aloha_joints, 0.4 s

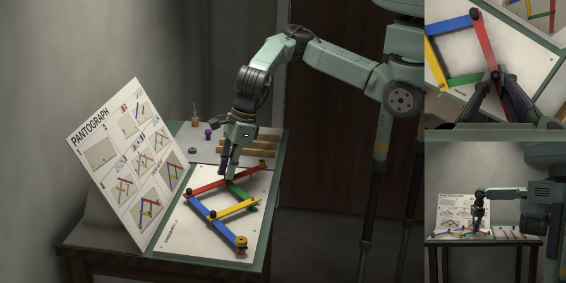R joints 77 105 -88 110 -86 79 55, 713 -181 56, 22 -8 -97, -35 -94 0, 14. Torso joints 618. Base. Camera 1481 759 706, -55 -72 -42, -79 61 0
[1.344, 1.833, -1.528, 1.927, -1.504, 1.377, 0.963, 0.11, 0.618, 0.000, 0.000, 0.000]

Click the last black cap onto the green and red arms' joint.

[1.344, 1.830, -1.532, 1.929, -1.509, 1.374, 0.964, 0.21, 0.618, 0.000, 0.000, 0.000]
